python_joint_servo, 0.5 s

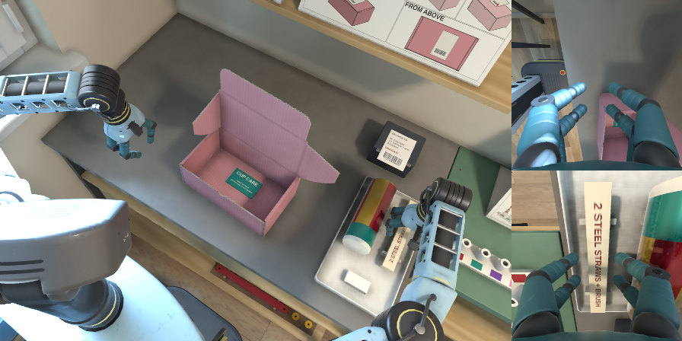R joints 85 43 -91 52 -90 85 96, 593 -382 45, 0 0 -100, -6 100 0, 48, tips 18 -32 131, 19 32 131, -19 32 131, -19 -32 131. L joints 112 81 -94 137 -81 95 56, 356 267 176, 14 0 -99, 99 1 14, 29, tips 19 22 131, 19 -23 131, -19 -22 131, -19 22 131. Torso joints 603. Base. Camera 89 -206 940, 42 23 -88, 56 -83 5
right.servo_j([1.489, 0.756, -1.581, 0.915, -1.574, 1.482, 1.671])
right.gripper.move(0.048)
right.move_thumb(0.018, -0.032, 0.131)
right.move_index(0.019, 0.032, 0.131)
right.move_middle(-0.019, 0.032, 0.131)
right.move_ring(-0.019, -0.032, 0.131)
left.servo_j([1.957, 1.412, -1.640, 2.384, -1.418, 1.663, 0.984])
left.gripper.move(0.029)
left.move_thumb(0.019, 0.022, 0.131)
left.move_index(0.019, -0.023, 0.131)
left.move_middle(-0.019, -0.022, 0.131)
left.move_ring(-0.019, 0.022, 0.131)
torso.move(0.603)
base.move(0.000, 0.000, 0.000)

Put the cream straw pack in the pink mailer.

right.servo_j([1.468, 0.755, -1.583, 0.916, -1.578, 1.454, 1.672])
right.gripper.move(0.039)
right.move_thumb(0.018, -0.027, 0.131)
right.move_index(0.019, 0.027, 0.131)
right.move_middle(-0.019, 0.027, 0.131)
right.move_ring(-0.019, -0.027, 0.131)
left.servo_j([1.957, 1.411, -1.640, 2.383, -1.418, 1.663, 0.984])
left.move_thumb(0.019, 0.023, 0.132)
left.move_middle(-0.019, -0.023, 0.131)
left.move_ring(-0.019, 0.023, 0.131)
